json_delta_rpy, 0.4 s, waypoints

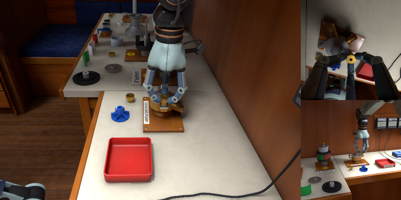R 582 -69 93, -1 0 -100, -32 -95 1, 20, tips 0 -18 146, 16 10 146, -15 8 146. Camera 436 -530 410, 19 80 -56, 98 -22 2

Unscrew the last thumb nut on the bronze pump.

{"arm": {"position": {"x": 0.2, "y": 0.7, "z": 0.9}, "rotation": {"roll": 0.3, "pitch": -0.3, "yaw": 50.8}, "grip": 0.04, "thumb": {"thumb_x": 0.0, "thumb_y": 11.0, "thumb_z": -5.1}, "index": {"index_x": -14.6, "index_y": -10.7, "index_z": -8.5}, "middle": {"middle_x": 15.6, "middle_y": -7.5, "middle_z": -8.4}}}
